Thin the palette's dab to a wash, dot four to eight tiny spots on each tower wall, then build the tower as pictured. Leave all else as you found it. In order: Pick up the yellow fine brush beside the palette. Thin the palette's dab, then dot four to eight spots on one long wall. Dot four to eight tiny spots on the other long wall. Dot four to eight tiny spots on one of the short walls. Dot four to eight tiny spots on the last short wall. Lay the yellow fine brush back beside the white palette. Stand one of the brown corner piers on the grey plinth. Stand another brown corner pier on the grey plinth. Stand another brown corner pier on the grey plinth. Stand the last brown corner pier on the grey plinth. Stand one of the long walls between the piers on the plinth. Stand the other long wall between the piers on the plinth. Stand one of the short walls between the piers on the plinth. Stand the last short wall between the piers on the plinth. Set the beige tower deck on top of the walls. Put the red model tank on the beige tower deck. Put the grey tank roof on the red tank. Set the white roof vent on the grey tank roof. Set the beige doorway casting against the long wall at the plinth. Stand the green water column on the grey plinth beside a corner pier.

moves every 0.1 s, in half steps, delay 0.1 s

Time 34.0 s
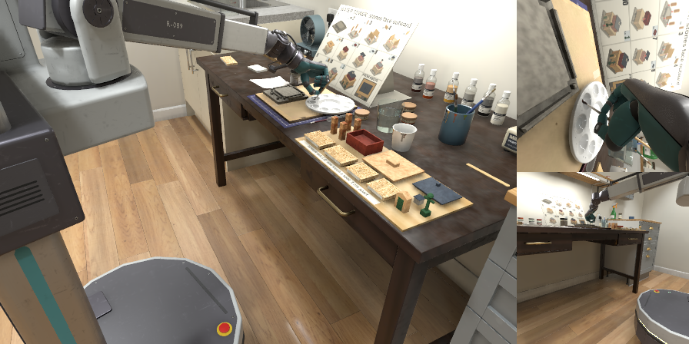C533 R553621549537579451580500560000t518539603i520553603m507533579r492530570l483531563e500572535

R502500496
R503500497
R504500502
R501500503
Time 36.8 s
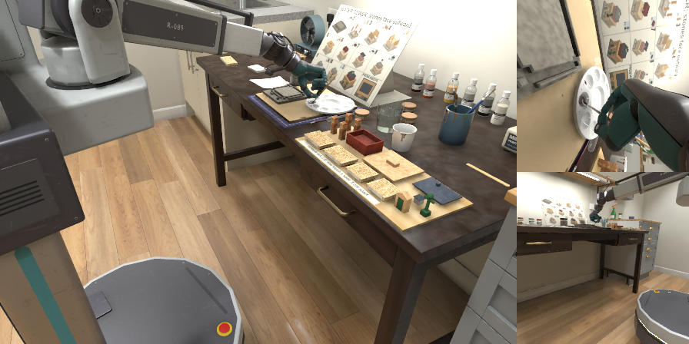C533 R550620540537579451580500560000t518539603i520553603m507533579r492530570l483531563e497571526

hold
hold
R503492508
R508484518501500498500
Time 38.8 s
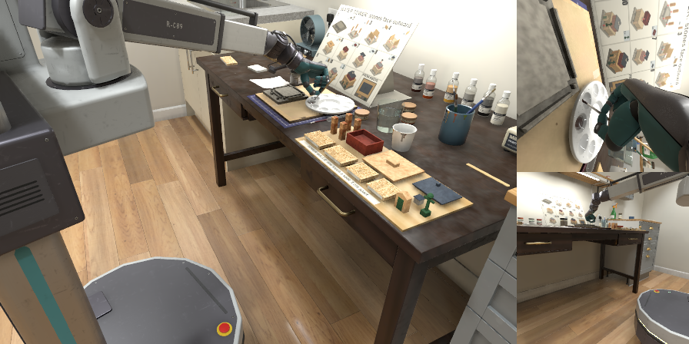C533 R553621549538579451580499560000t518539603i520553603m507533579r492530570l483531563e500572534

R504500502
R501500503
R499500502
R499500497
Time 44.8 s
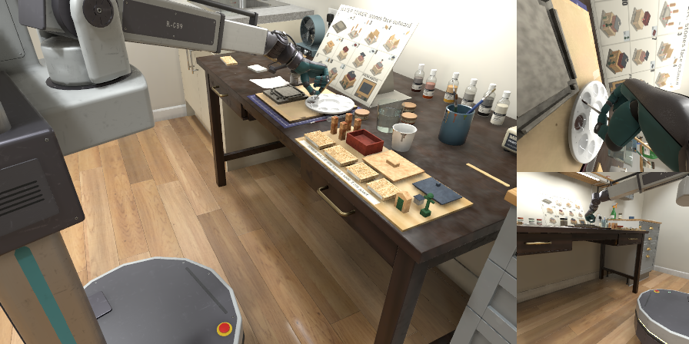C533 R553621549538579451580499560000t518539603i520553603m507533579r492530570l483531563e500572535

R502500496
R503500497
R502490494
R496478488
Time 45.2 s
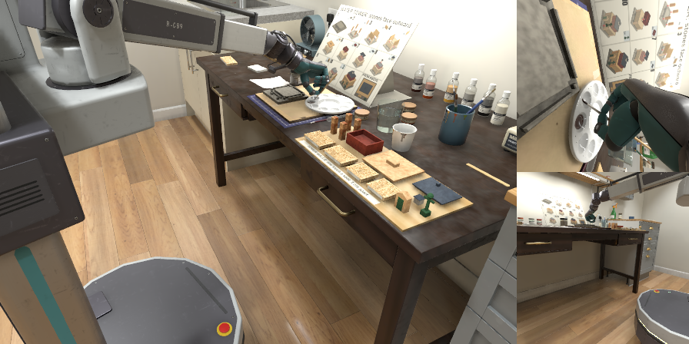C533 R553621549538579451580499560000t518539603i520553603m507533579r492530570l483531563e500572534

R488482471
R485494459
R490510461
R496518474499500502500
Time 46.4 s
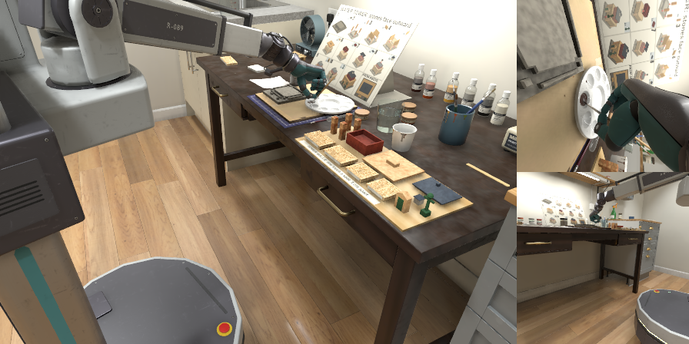C533 R550621540537579451580500560000t518539603i520553603m507533579r492530570l483531563e497571526

hold
hold
hold
R502490510
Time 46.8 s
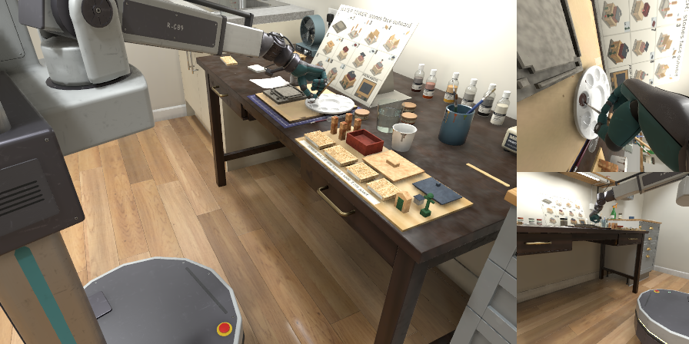C533 R550620540537579451580500560000t518539603i520553603m507533579r492530570l483531563e497571526

R504480521
R511484535
R518496540
R517512531
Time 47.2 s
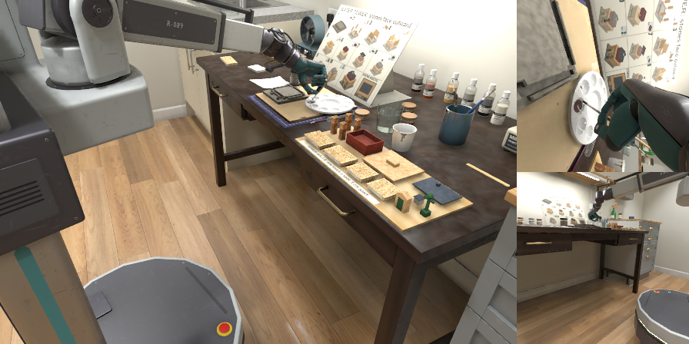C533 R551618544537579451580500560000t518539603i520553603m507533579r492530570l483531563e498569530

R512522518
R507516509
R502506505
R497500501
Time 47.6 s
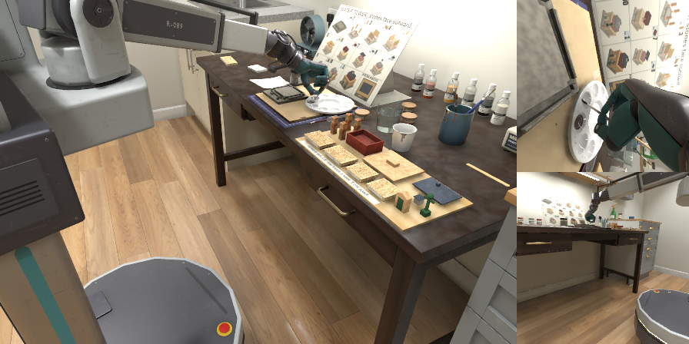C533 R553621549537579451580500560000t518539603i520553603m507533579r492530570l483531563e501572535

R497500497
R502500496
R505500498
R504500502
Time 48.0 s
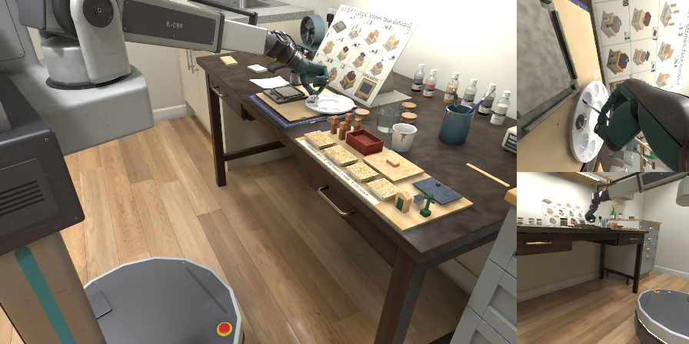C533 R553621549537579451580500560000t518539603i520553603m507533579r492530570l483531563e500572535

R501500503
hold
R499500497
R502500496
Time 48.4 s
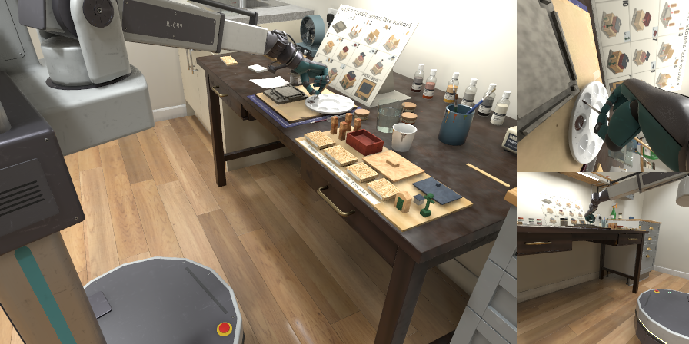C533 R553621550537579451580500560000t518539603i520553603m507533579r492530570l483531563e500572535

R503500497
R504500502
hold
R500500500
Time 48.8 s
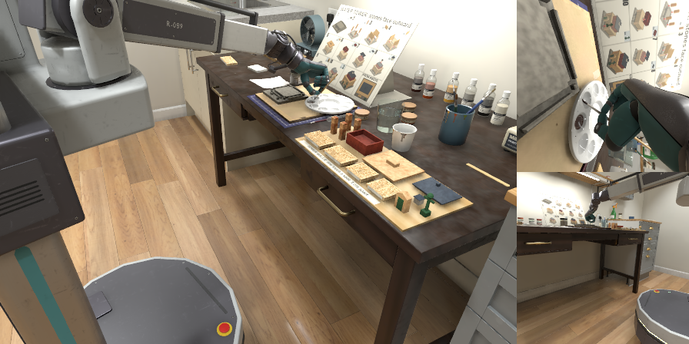C533 R553621549537579451580500560000t518539603i520553603m507533579r492530570l483531563e500572535

R499500497
R501500498
R505500498
R504500500
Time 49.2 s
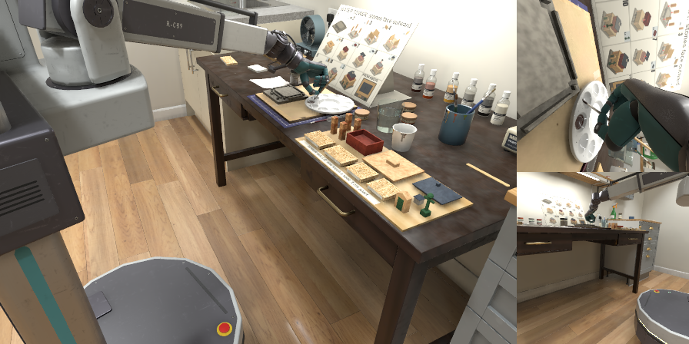C533 R553621549537579451580500560000t518539603i520553603m507533579r492530570l483531563e500572535

R501500503
R499500502
R499500497
R502500496
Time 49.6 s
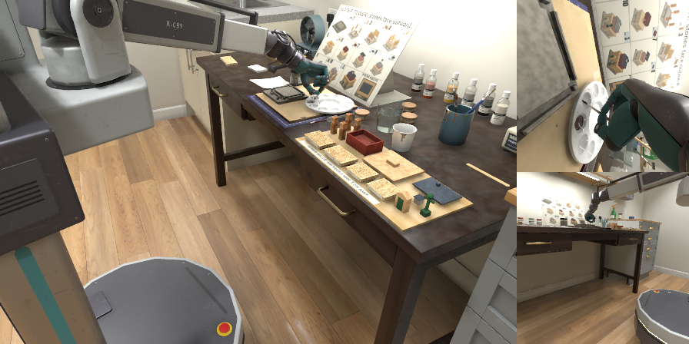C533 R553621550537579451580500560000t518539603i520553603m507533579r492530570l483531563e500572535

R503498497
R502488494
R496480488
R488482471
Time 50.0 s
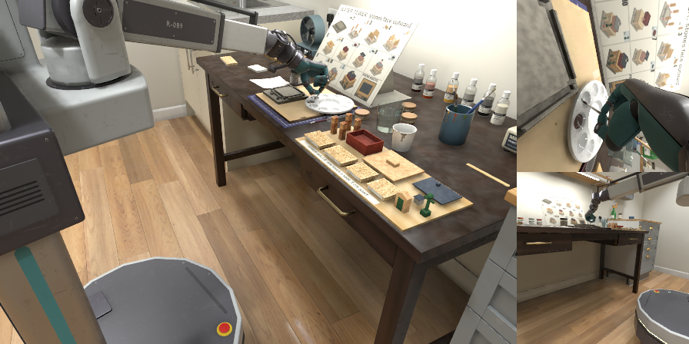C533 R553620549537579451580500560000t518539603i520553603m507533579r492530570l483531563e500571534

R485494459
R488510460
R496520474
R499516491
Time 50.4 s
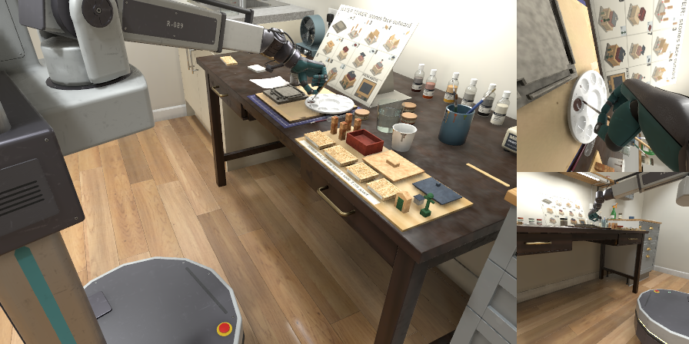C533 R550618542537579451580500560000t518539603i520553603m507533579r492530570l483531563e497569528

R499506502
R497500503
R494500498
R500500494
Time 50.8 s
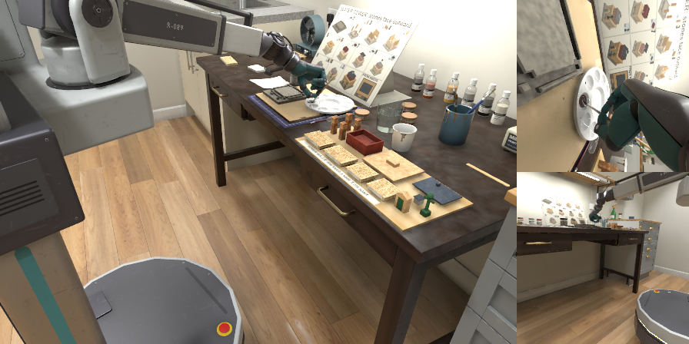C533 R550620541537579451580500560000t518539603i520553603m507533579r492530570l483531563e497571527

R506500496
R507500503
R501502507
R497500503
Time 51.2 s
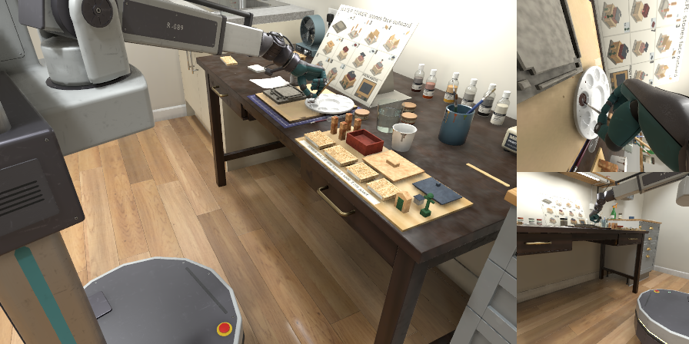C533 R550620541537579451580500560000t518539603i520553603m507533579r492530570l483531563e497571527

R495500496
R500500494
R508500497
R508500501
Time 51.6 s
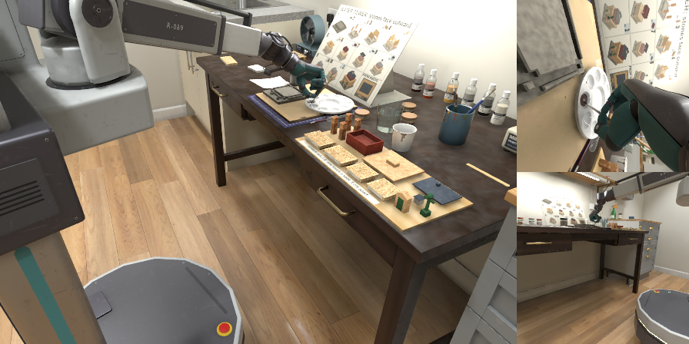C533 R549620541537579451580500560000t518539603i520553603m507533579r492530570l483531563e496571526

R502500505
hold
R501500503
hold
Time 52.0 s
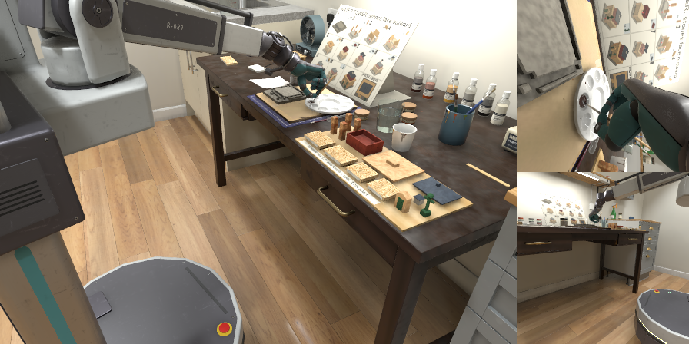C533 R550620541537579451580500560000t518539603i520553603m507533579r492530570l483531563e497571527

hold
hold
hold
R501494498
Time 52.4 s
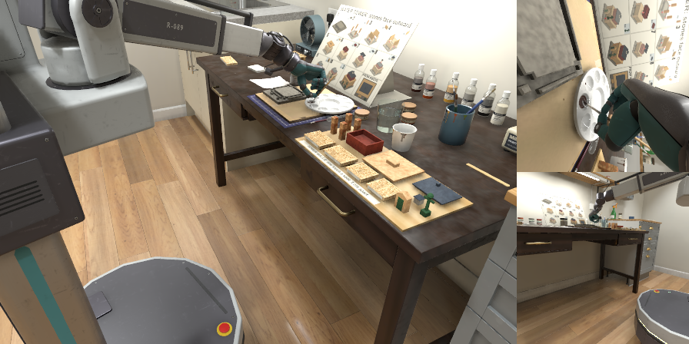C533 R550620542537579451580500560000t518539603i520553603m507533579r492530570l483531563e497571527

R499488493500502500500
R496478474500508500500
R494472452500512500500
R489474422498520499500
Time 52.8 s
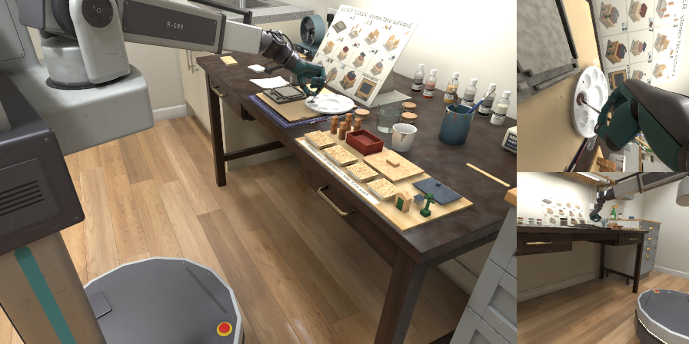C533 R549618539536579450581500558000t518539603i520553603m507533579r492530570l483531563e496569526

R485478396496528498500
R482486378496532498500
R482494367496536500500
R483500360494538500500t499503498m500500499
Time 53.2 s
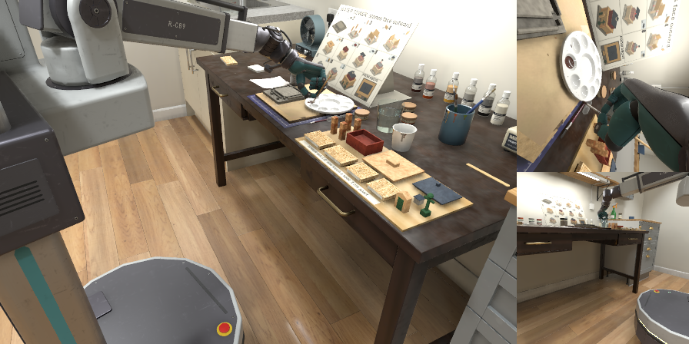C533 R546613519527578444590500543000t518539603i520553603m507533579r492530570l483531563e493565514

R483502360494538500500r500500498l501500500
R481502369494536498500t499504498i500497499m500500498r500500497l501500499
R484502383494532498500t500504497i501496498m500500497r500500496l501500498
R488502410496524500500m500499496
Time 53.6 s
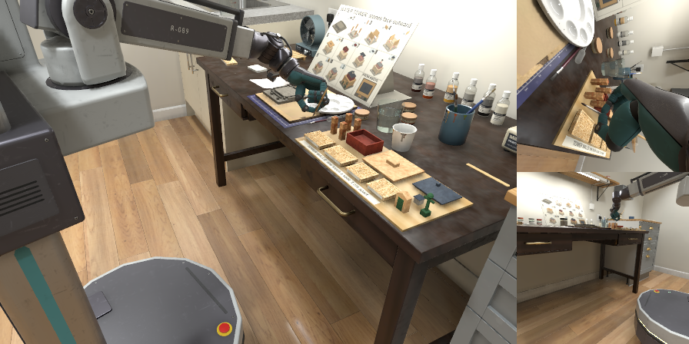C533 R541613490512576436598500519000t517540603i520553603m507533578r492530570l483531562e492565497

R493502439496518500500r499500496l501500499
R497502466l501500499
Rt500503498i500498498r499500498l501500500
Ri500498499m500501502r500500501l501501502
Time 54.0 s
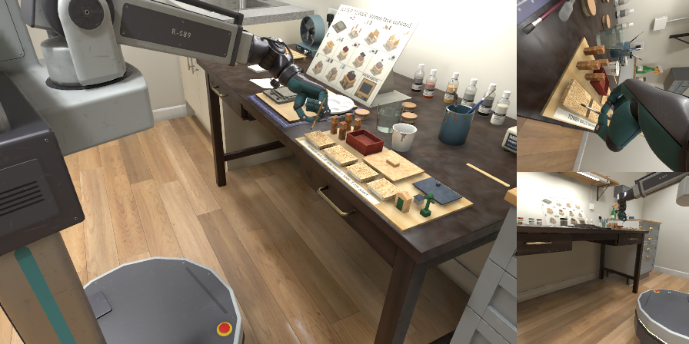C533 R539613476504575434600499506000t517540603i520553603m507533574r492530567l483531559e492565489

R503500499m500501503l501501503
Rm500501503r500500502l501500504
Rm500500502
hold
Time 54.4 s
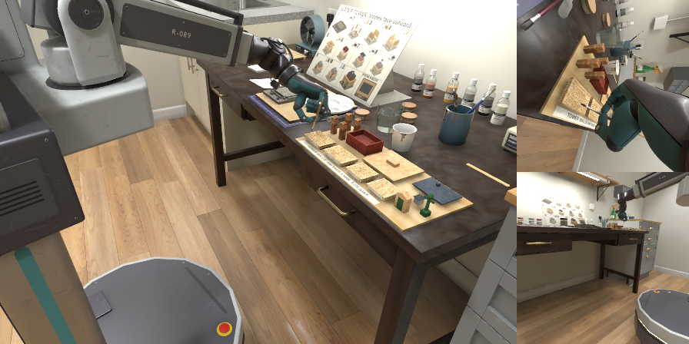C533 R539613475504574433600499505000t517540603i520553603m507533576r492530569l483531561e492565489

hold
R507514503
R514526504
R512526498
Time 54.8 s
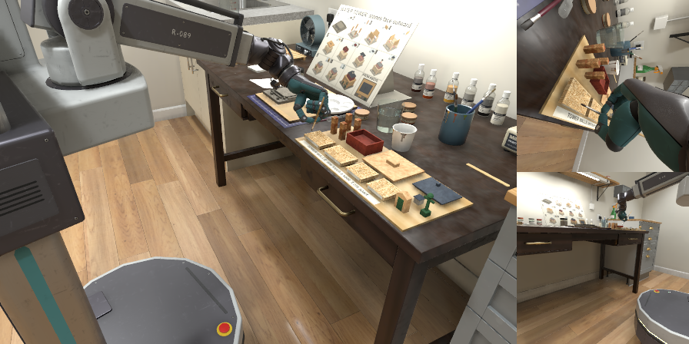C533 R540614476504574433600499505000t517540603i520553603m507533577r492530570l483530562e492566489

R506518492
R503510493
hold
hold
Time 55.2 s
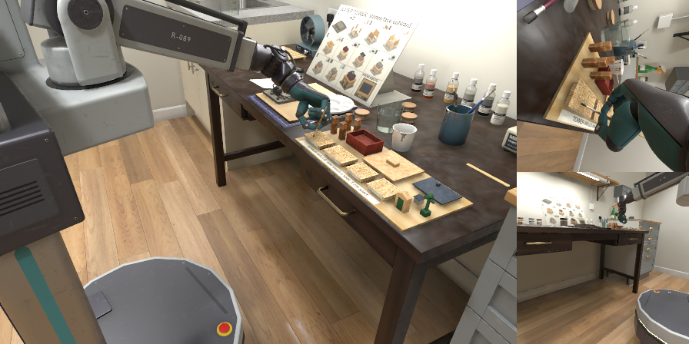C533 R541618475504574433600500505000t517540603i520553603m507533577r492530570l483530562e494569488

hold
hold
hold
R501492507
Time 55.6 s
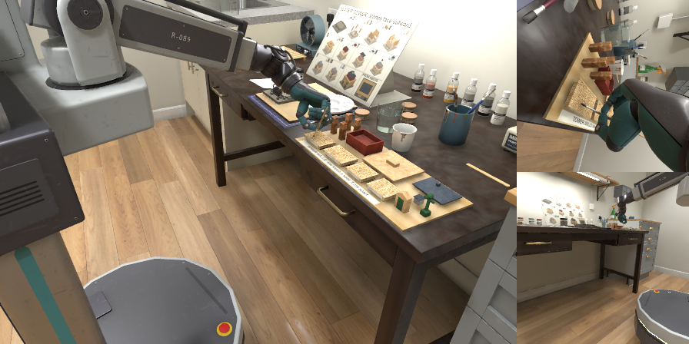C533 R541618475504574433600499505000t517540603i520553603m507533577r492530570l483530562e494569488

R503486514499502502500
R513488516
R523498512
R519508501
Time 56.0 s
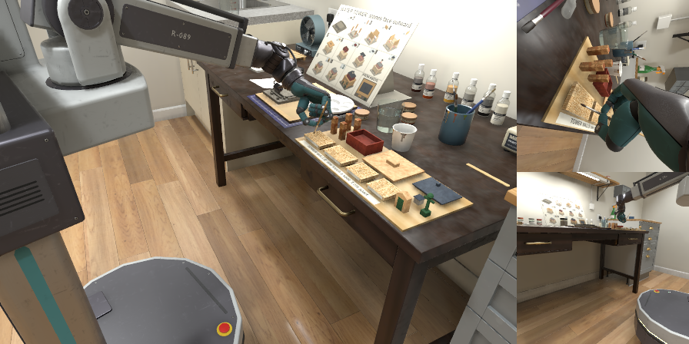C533 R542616477503574433600500505000t517540603i520553603m507533577r492530570l483530562e495568491

R510514491
R502512490
R502504496
R500494506
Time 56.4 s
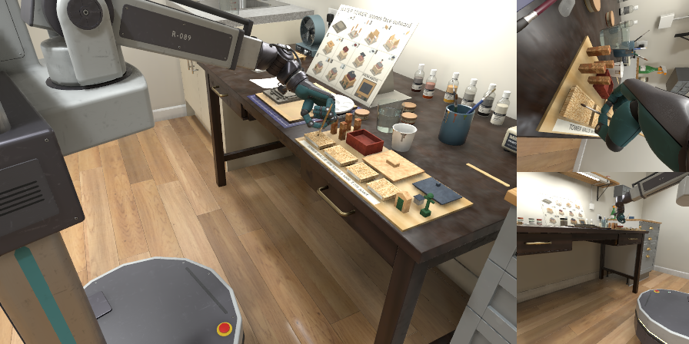C533 R544618476503574433600500505000t517540603i520553603m507533577r492530570l483530562e497569490

R502486512t501502499m500500501r499500500
R505488498
R512496481
R510508476
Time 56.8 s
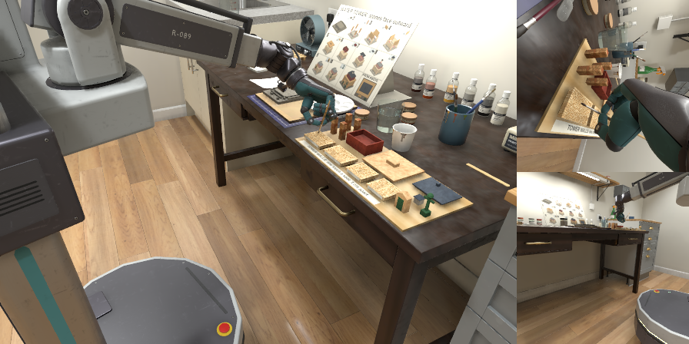C533 R544616477503574433600500505000t517539603i520553603m507533578r492530571l483530563e497568491

R506516481
R502512490
hold
R501494507
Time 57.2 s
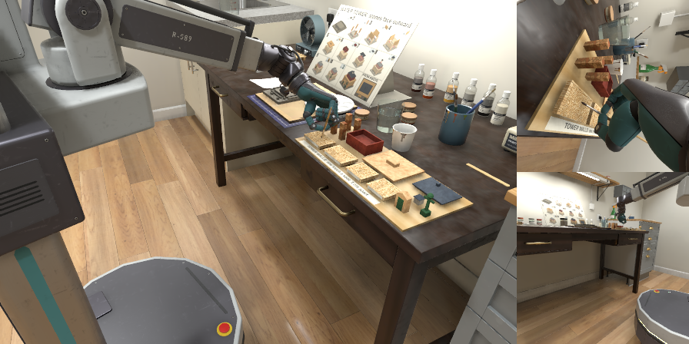C533 R546618473503574433600500505000t518539603i520553603m507533578r492530571l483530563e498569488

R499486513
R490488504
R481496494
R483500493
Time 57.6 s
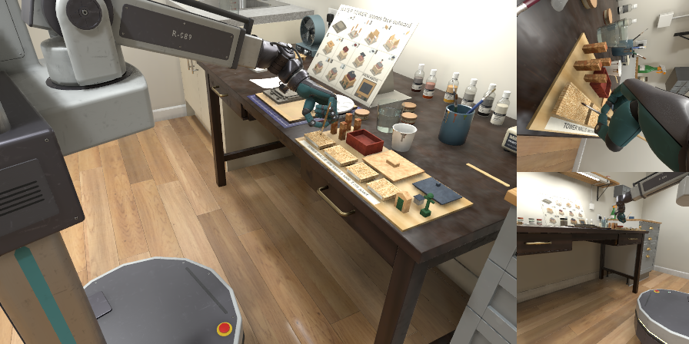C533 R545616474503574433600500505000t518539603i520553603m507533578r492530571l483530563e497568489

hold
hold
hold
hold
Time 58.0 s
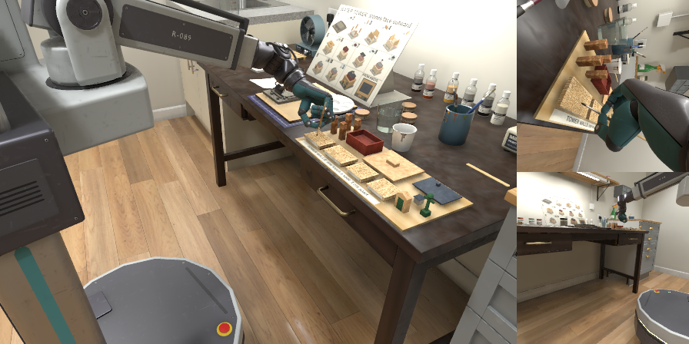C533 R542616473503574433600500505000t518539603i520553603m507533578r492530571l483530563e495567488

R501502498
R500504496
R499508493
R499512491
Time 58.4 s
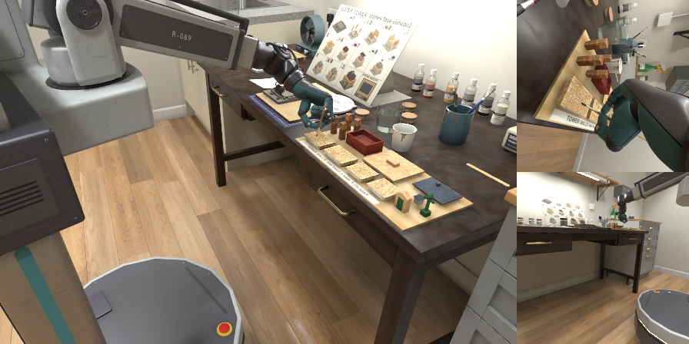C533 R542617473503574433600500505000t518539603i520553603m507533578r492530571l483530563e495568487

hold
hold
R502492505
R502486510
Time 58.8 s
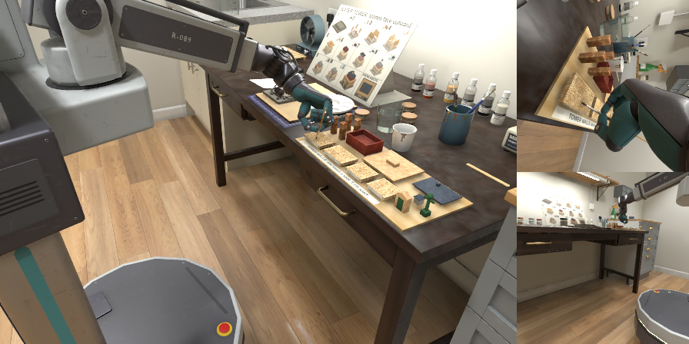C533 R542618472503574433600500505000t518539603i520553603m507533578r492530571l483530563e495569486

R507490499
R512498481
R510508476
R503514482
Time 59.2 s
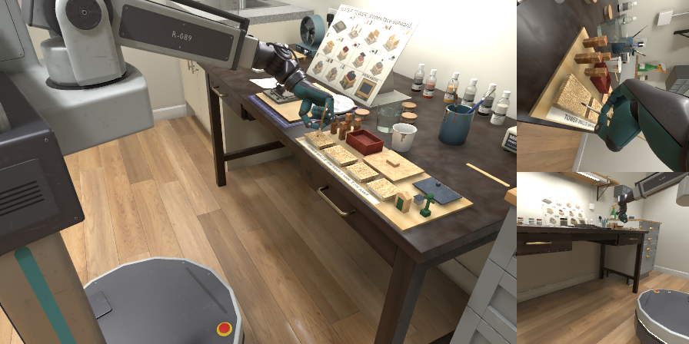C533 R543616471503574433600500505000t518539603i520553603m507533578r492530571l483530563e496567486

R502512490
R502504496
R501492507
R503486514
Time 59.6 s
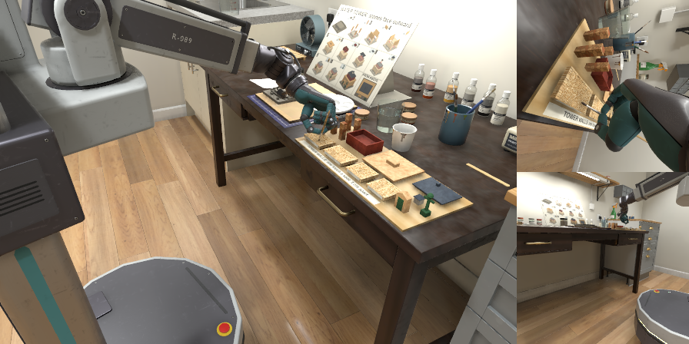C533 R543618468503574433600500505000t518539603i520553603m507533578r492530571l483530563e496569484

R515490515
R523498512
R519508501
R508514492
